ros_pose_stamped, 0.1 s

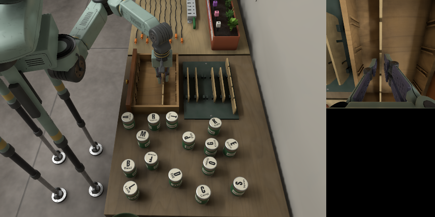R 604 1 54, 1 0 -100, -98 21 -1, 18. Base. Camera 481 -780 930, 8 57 -82, 98 -19 -3
pose: {position: {x: 0.6040, y: 0.0012, z: 0.0536}, orientation: {x: -0.627, y: 0.779, z: -0.001, w: 0.003}}
gripper: {position: 0.0180}
base: {forward: 0.0000, left: 0.0000, turn_left: 0.000}

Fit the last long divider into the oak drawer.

pose: {position: {x: 0.6114, y: -0.0012, z: 0.0779}, orientation: {x: -0.627, y: 0.779, z: -0.002, w: 0.002}}
base: {forward: -0.0002, left: 0.0000, turn_left: 0.000}
